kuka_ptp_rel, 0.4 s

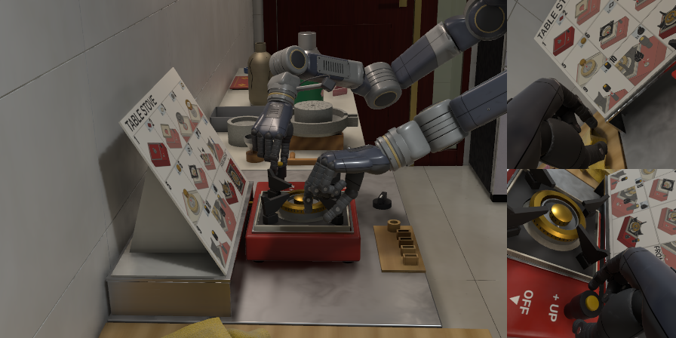R joints 8 57 -49 65 63 -75 -36, 563 36 110, 0 1 -100, 29 96 1, 26, tips 15 19 124, 15 75 126, 6 44 74, -10 41 66, -21 39 60. L joints 89 102 -122 117 -10 -31 101, 478 401 163, 43 21 -88, -90 4 -43, 9, tips 15 -30 125, 15 -64 126, 7 -44 74, -10 -40 66, -22 -39 59. Torso joints 553. Base. Camera 486 1432 605, 9 -94 -34, -100 -8 -3

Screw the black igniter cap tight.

R: PTP_REL {A1 -0.07, A2 0.05, A3 0.11, A4 -0.30, A5 0.15, A6 -0.02, A7 -0.34}
R: GRIP(19.2)
R: SET_thumb({thumb_x 0.4, thumb_y 7.3, thumb_z 0.0})
R: SET_index({index_x 0.1, index_y -4.8, index_z 0.0})
L: PTP_REL {A1 -0.09, A2 -0.01, A3 -0.02, A4 -0.06, A5 0.05, A6 -0.02, A7 -0.01}
